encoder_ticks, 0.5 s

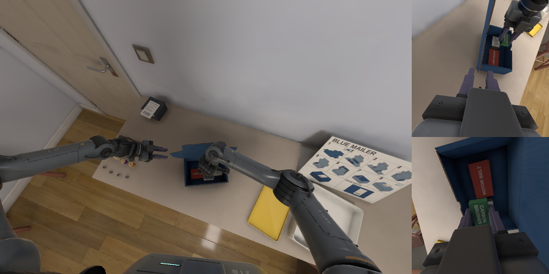R joints 40 10 -80 78 -76 -47 49, 337 5 987, 0 0 -100, 99 16 0, 37. L joints 69 63 -120 97 -12 22 44, 400 236 1077, 11 -72 -68, -98 -19 4, 29. Torso joints 732. Base. Head 5 69. Camera 216 5 1840, 36 3 -93, 9 -100 0
2505,2158,1141,2934,1183,1511,2602,37,2835,2764,678,3154,1909,2299,2551,29,732,0,0,2048,2106,2830

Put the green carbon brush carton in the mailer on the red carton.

2496,2045,1081,2723,1353,1548,2445,34,2835,2764,679,3154,1909,2299,2551,29,732,0,0,2048,2108,2830
